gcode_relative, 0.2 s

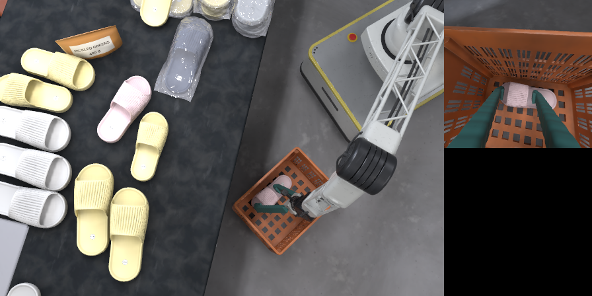R 822 250 68, 17 -28 -95, -97 -22 -11, 109. Camera 1101 251 2092, -10 -16 -98, -86 52 0

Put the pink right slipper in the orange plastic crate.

G91 G1 X-2.7 Y5.3 Z19.8
